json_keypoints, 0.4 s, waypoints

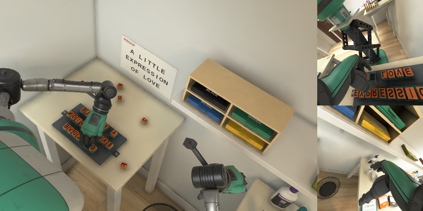R 544 -54 273, 0 0 -100, 100 0 0, 96, tips 15 -12 123, 21 106 124, 4 106 125, -13 107 122, -28 104 102. L 301 381 61, -10 10 -99, 72 69 0, 21, tips 15 -22 124, 15 -72 125, 6 -43 73, -10 -40 64, -22 -40 56. Base. Camera 132 -235 1060, 39 50 -77, 87 -47 13
{"right": {"points": [543.9, -53.7, 392.9, 485.8, -53.7, 273.0, 601.8, -53.7, 272.9], "thumb": [15.0, -12.0, 123.1], "index": [21.1, 105.6, 124.2], "middle": [4.0, 106.3, 125.3], "ring": [-12.5, 106.7, 121.6], "little": [-28.1, 104.4, 102.2]}, "left": {"points": [313.2, 369.0, 180.2, 315.7, 395.3, 61.3, 286.2, 366.8, 61.5], "thumb": [14.9, -21.7, 123.9], "index": [15.1, -72.1, 125.2], "middle": [6.3, -43.3, 72.9], "ring": [-10.0, -40.2, 64.3], "little": [-21.6, -39.8, 56.3]}, "base": [0.0, 0.0, 0.000]}

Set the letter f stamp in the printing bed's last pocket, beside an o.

{"right": {"points": [543.5, -53.7, 393.1, 485.5, -53.8, 273.1, 601.5, -53.7, 273.1]}, "left": {"points": [339.0, 316.9, 181.2, 342.4, 337.6, 61.3, 338.1, 296.8, 61.1], "thumb": [15.0, -21.7, 124.0], "index": [15.0, -71.5, 125.1], "middle": [6.3, -43.6, 73.4], "ring": [-10.0, -40.1, 65.4], "little": [-21.6, -39.8, 58.3]}, "base": [0.2, -0.1, 0.000]}
